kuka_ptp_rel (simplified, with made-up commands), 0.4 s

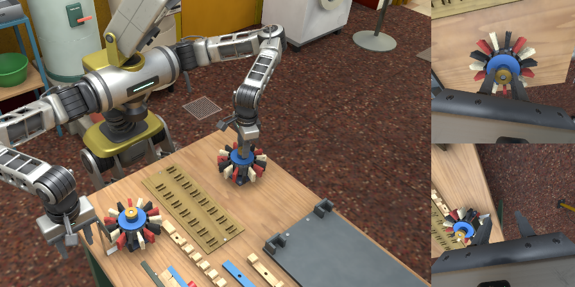R joints 127 67 -116 87 -77 99 21, 439 -420 187, 0 0 -100, -6 -100 0, 50. L joints 112 43 -108 111 -76 82 -51, 405 161 114, 0 0 -100, -90 43 0, 33. Torso joints 397. Base. Camera 1052 -566 1010, -54 51 -67, 67 74 2

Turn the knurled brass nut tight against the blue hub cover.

L: PTP_REL {A1 -3.03, A2 0.56, A3 3.66, A4 -0.06, A5 -1.63, A6 2.25, A7 -46.75}
L: GRIP(27.7)
